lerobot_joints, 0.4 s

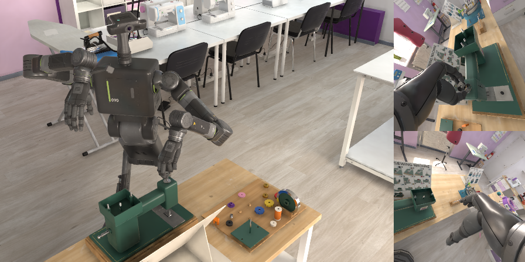R joints 121 13 -85 79 -97 92 -114, 504 9 534, 0 0 -100, 100 0 0, 96, tips 15 -12 123, 21 106 124, 4 106 125, -13 107 122, -28 104 102. L joints 36 49 -15 116 56 -92 17, 459 293 289, 0 0 -100, -96 27 0, 23, tips 15 -27 124, 24 -64 126, 6 -65 125, -10 -43 56, -22 -41 51. Torso joints 371. Base. Camera 1722 621 1280, -84 -14 -52, -16 99 -1
{"right_j1.pos": 120.7, "right_j2.pos": 12.7, "right_j3.pos": -85.4, "right_j4.pos": 78.8, "right_j5.pos": -96.6, "right_j6.pos": 91.7, "right_j7.pos": -114.1, "right_grip.pos": 100, "right_thumb_x.pos": 15.0, "right_thumb_y.pos": -12.1, "right_thumb_z.pos": 123.1, "right_index_x.pos": 21.1, "right_index_y.pos": 105.6, "right_index_z.pos": 124.2, "right_middle_x.pos": 4.0, "right_middle_y.pos": 106.3, "right_middle_z.pos": 125.3, "right_ring_x.pos": -12.5, "right_ring_y.pos": 106.7, "right_ring_z.pos": 121.6, "right_little_x.pos": -28.1, "right_little_y.pos": 104.4, "right_little_z.pos": 102.2, "left_j1.pos": 36.2, "left_j2.pos": 49.3, "left_j3.pos": -14.7, "left_j4.pos": 116.2, "left_j5.pos": 55.8, "left_j6.pos": -92.0, "left_j7.pos": 16.8, "left_grip.pos": 24, "left_thumb_x.pos": 14.9, "left_thumb_y.pos": -26.7, "left_thumb_z.pos": 123.8, "left_index_x.pos": 24.1, "left_index_y.pos": -63.9, "left_index_z.pos": 125.8, "left_middle_x.pos": 6.2, "left_middle_y.pos": -64.7, "left_middle_z.pos": 125.1, "left_ring_x.pos": -9.9, "left_ring_y.pos": -42.8, "left_ring_z.pos": 56.2, "left_little_x.pos": -22.0, "left_little_y.pos": -41.4, "left_little_z.pos": 51.1, "t1.pos": 371.5, "forward.pos": 0.0, "left.pos": 0.0, "turn_left.pos": 0.0}

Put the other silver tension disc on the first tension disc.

{"right_j1.pos": 120.7, "right_j2.pos": 12.7, "right_j3.pos": -85.4, "right_j4.pos": 78.8, "right_j5.pos": -96.6, "right_j6.pos": 91.7, "right_j7.pos": -114.1, "right_grip.pos": 100, "right_thumb_x.pos": 14.9, "right_thumb_y.pos": -12.0, "right_thumb_z.pos": 123.1, "right_index_x.pos": 21.1, "right_index_y.pos": 105.6, "right_index_z.pos": 124.2, "right_middle_x.pos": 3.9, "right_middle_y.pos": 106.3, "right_middle_z.pos": 125.3, "right_ring_x.pos": -12.6, "right_ring_y.pos": 106.7, "right_ring_z.pos": 121.6, "right_little_x.pos": -28.2, "right_little_y.pos": 104.3, "right_little_z.pos": 102.2, "left_j1.pos": 34.6, "left_j2.pos": 49.4, "left_j3.pos": -14.7, "left_j4.pos": 116.2, "left_j5.pos": 55.1, "left_j6.pos": -90.6, "left_j7.pos": 16.5, "left_grip.pos": 8, "left_thumb_x.pos": 16.0, "left_thumb_y.pos": -34.3, "left_thumb_z.pos": 122.0, "left_index_x.pos": 23.0, "left_index_y.pos": -57.3, "left_index_z.pos": 124.0, "left_middle_x.pos": 6.1, "left_middle_y.pos": -63.2, "left_middle_z.pos": 124.7, "left_ring_x.pos": -10.0, "left_ring_y.pos": -42.6, "left_ring_z.pos": 56.7, "left_little_x.pos": -21.4, "left_little_y.pos": -41.4, "left_little_z.pos": 51.8, "t1.pos": 371.5, "forward.pos": -0.2, "left.pos": 0.0, "turn_left.pos": 0.0}
